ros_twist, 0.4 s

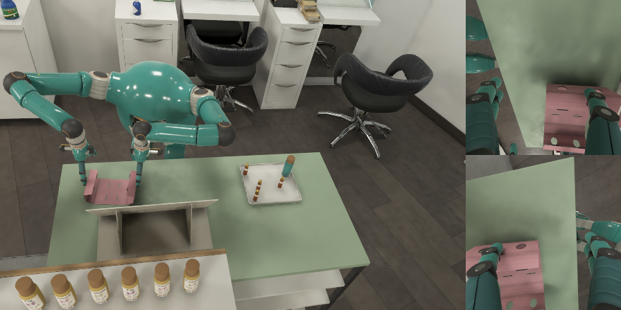R 431 -178 64, -8 6 -99, -99 -13 7, 126, tips 0 -74 146, 12 74 147, -12 74 147. L 405 30 77, -5 -10 -99, 99 12 -7, 126, tips 0 75 145, 12 -74 147, -12 -74 147. Base. Camera 1370 344 1265, -69 4 -73, -9 99 13

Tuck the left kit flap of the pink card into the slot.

right_twist: {linear: {x: -0.005, y: 0.047, z: 0.007}, angular: {x: 0.00, y: 0.00, z: 0.00}}
right_gripper: {position: 0.126}
right_thumb: {thumb_x: 0.000, thumb_y: 0.000, thumb_z: 0.000}
right_index: {index_x: 0.000, index_y: 0.000, index_z: 0.000}
right_middle: {middle_x: 0.000, middle_y: 0.000, middle_z: 0.000}
left_twist: {linear: {x: 0.007, y: -0.051, z: -0.018}, angular: {x: 0.01, y: -0.01, z: 0.00}}
left_gripper: {position: 0.126}
left_thumb: {thumb_x: 0.000, thumb_y: 0.000, thumb_z: 0.000}
left_index: {index_x: 0.000, index_y: 0.000, index_z: 0.000}
left_middle: {middle_x: 0.000, middle_y: 0.000, middle_z: 0.000}
cmd_vel: {linear: {x: 0.000, y: 0.000}, angular: {z: 0.000}}
